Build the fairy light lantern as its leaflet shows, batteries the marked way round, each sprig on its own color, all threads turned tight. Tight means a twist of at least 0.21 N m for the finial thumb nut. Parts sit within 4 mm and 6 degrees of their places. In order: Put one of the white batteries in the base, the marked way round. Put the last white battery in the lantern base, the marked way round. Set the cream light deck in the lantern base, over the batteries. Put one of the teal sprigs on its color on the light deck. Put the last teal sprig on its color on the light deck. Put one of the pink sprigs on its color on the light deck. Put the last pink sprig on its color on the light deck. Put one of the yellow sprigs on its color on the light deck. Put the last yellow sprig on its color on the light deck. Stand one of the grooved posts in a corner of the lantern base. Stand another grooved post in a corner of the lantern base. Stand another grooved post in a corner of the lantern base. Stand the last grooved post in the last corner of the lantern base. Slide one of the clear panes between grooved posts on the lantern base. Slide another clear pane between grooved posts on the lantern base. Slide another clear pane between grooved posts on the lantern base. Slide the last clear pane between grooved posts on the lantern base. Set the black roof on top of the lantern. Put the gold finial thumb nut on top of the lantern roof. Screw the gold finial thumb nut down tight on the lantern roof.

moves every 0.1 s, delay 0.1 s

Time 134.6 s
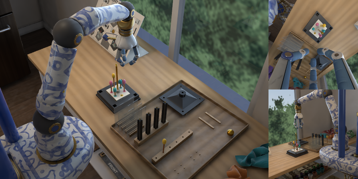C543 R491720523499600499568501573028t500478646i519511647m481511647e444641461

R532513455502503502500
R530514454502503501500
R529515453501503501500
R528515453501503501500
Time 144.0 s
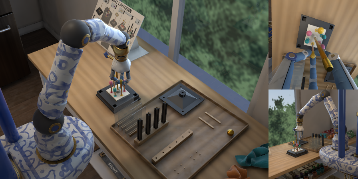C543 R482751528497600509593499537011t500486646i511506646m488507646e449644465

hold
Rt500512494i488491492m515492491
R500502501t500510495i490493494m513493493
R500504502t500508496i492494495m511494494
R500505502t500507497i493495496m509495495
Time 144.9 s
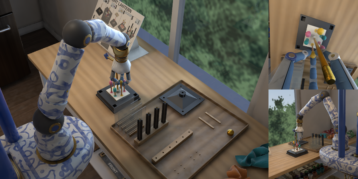C543 R482753529497600509593499537013t500485647i512506646m487507647e450645466

Rm506496497
Rt500504498i496497498m505497498
Rt500501499i499499499m502499499
Rt500499500i501500500m500501500
Rt500499500i501501500m499501500
Rt500498500i502501500m498501500
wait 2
Ri501501500
hold
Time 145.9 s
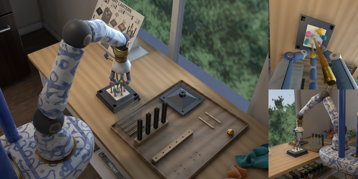C543 R482753529497600509593499537018t500482647i515508647m485508647e450645466

hold
Rt500498500i502502500m498502500
Rt500497500i503502500m497502500
Ri503502500
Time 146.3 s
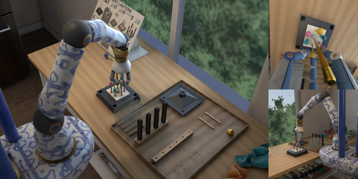C543 R482753529497600509593499537020t500482647i515508647m485509647e450645466

hold
hold
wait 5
R500495500
R500490500t500497500i502501500m498501500
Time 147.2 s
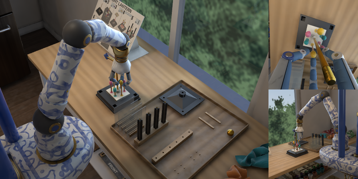C543 R482753529497600509593499537026t500479647i518510647m482510647e450645466

R500487499t500496500i503502500m496502500
R500486498i503502500
R502485492
R504485483499500500500
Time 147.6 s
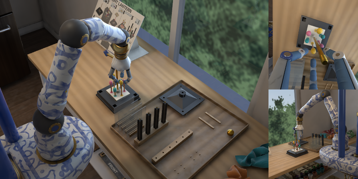C543 R483747528497600509593499537033t500475647i521512647m479512647e447643463

R509483472
R514482463498499500500
R519482456498498499500
R522485452498498499500
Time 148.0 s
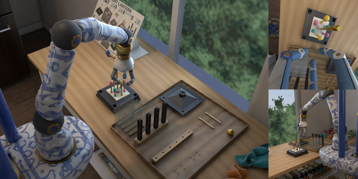C543 R488740513498600507592499539034t500475647i522512647m478513647e442639455

R523489450497498499500
R522492449497498500500
R521496449497498500500
R520499448497498499500
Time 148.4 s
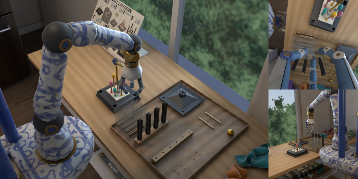C543 R496736494499600505591499541034t500475647i522512647m478513647e438637450

R517503447497498499500
R513506448497498499500
R509508454
R506509463
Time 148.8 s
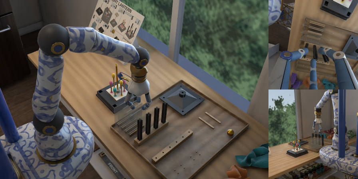C543 R502738470500600502590500544034t500475647i522512647m478513647e436636444

R503508475498500500500
R501506485
R500503494
R500501498
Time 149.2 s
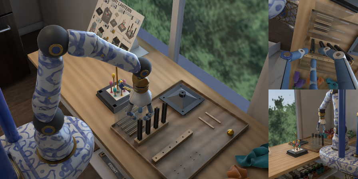C543 R503741463500600500590500544034t500475647i522512647m478513647e437636443

hold
hold
R500504500
R500510499
R500518499500500499500
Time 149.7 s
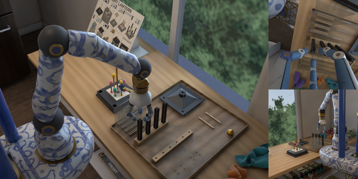C543 R502742463500600500590500544034t500475647i522512647m478513647e437636443

R500524500
R500529500
R501529500
R500523500
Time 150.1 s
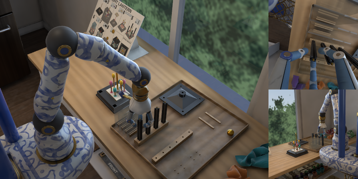C543 R503753462500600500590500544034t500475647i522512647m478513647e442637444

R500515500
hold
R500502499
hold
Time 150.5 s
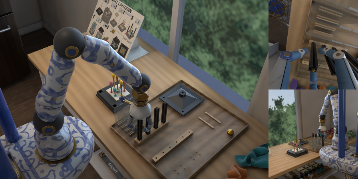C543 R503759462500600500590500544034t500475647i522512647m478513647e447639445

Rt500505500i495497500m505497500
hold
Rt500505500m505497500
Rt500505500i495497500m505497500
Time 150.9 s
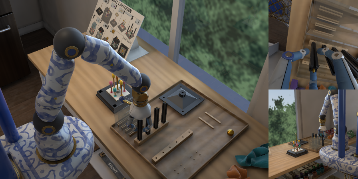C543 R503759462500600500590500544024t500480647i517510647m483510647e447639445

Rt500505500i495497500m505497500
Rt500505500i495497500m505497500
Rt500501500i499499500m505497500
Rt500502499i496498498m503498498
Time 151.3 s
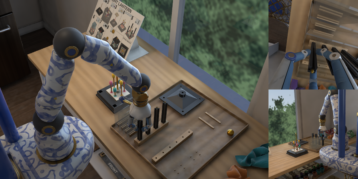C543 R503759462500600500590500544017t500484647i515508648m486508648e447639445

Rt500505497i492495495m507496495
Rt500506497i492496496m506497496
hold
hold
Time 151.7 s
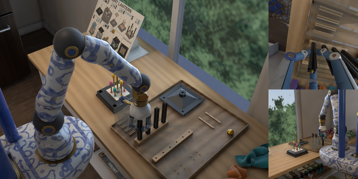C543 R503759462500600500590500544015t500484646i514508647m487507646e447639445

R500494500
R500488500i494495497
R500482500
R500477501
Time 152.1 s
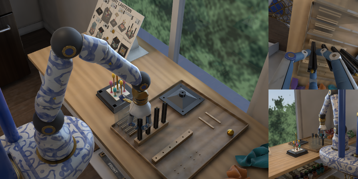C543 R503755462501600500590499544015t500484646i514508647m487507646e446638445

R501469503i492495496
R501462506t500506498i491495496m507496497
R503456513t500507497i490494495m508496496
R504453521500501500500i491494495
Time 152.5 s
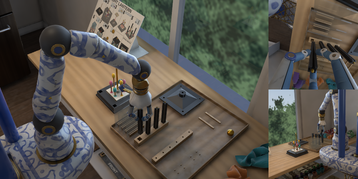C543 R503742464501600500590499544015t500484647i514508647m487507646e438636444

R505454530
R504458537500501501500
R504465544
R503472549500501501500
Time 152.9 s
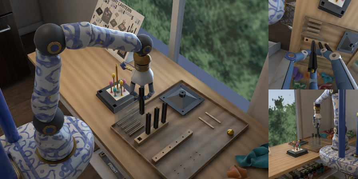C543 R505723477501600500591499542015t500484646i514508647m488507646e434635444

R500479553
R498485555500501500500
R496492556
R494497557501501500500
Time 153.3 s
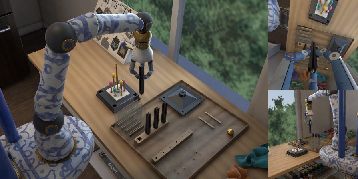C543 R505715499500600499591500541015t500484646i514508647m488507646e440637450

R491503557501501500500e521512522
R489507556501501500500
R488512554501501500500
R485515553501501500500
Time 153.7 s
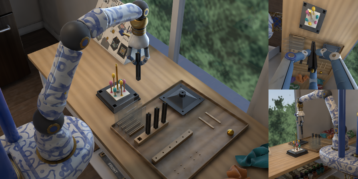C543 R502716523500600499592500540015t500484646i514508647m488507646e449643460

R483519551
R481522548501501500500
R478526545
R476529542
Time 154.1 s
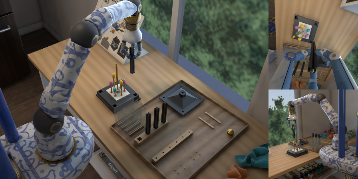C543 R495724545500600499592501538015t500484646i514508647m488507646e454650474

R472532536
R471535528
R476535514501501499500
R484533504
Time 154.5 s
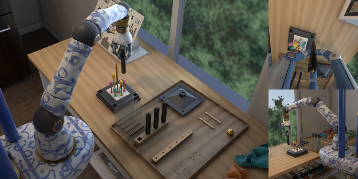C543 R484738559500600499592500538015t500484646i514508647m488507646e454657485

R493525499501500500500
R498515499
R500507499i491493495m507496497
R500503499
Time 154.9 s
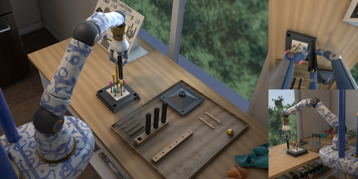C543 R481748559500600500593500538015t500484646i514508647m488507646e453658487

hold
hold
hold
R500502500500501500500
R500506500500502501500
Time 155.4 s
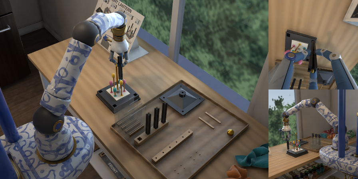C543 R481748559500600500593500538015t500484646i514507647m488507647e453659487

R500508500499502501500
R500509499499502500500
R500509500
R500507500
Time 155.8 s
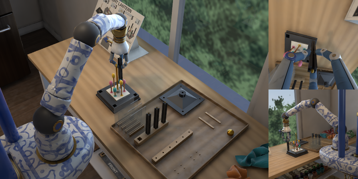C543 R481752559500600499594501535015t500484646i514507647m488507647e454660489

hold
R500501499
hold
hold
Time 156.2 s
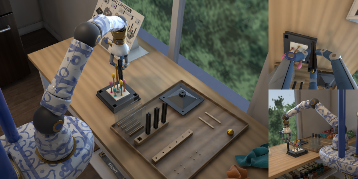C543 R481754559500600499594501535015t500484646i514507647m488507647e454660489

R500503500
R500507500
R500509500
R500508500
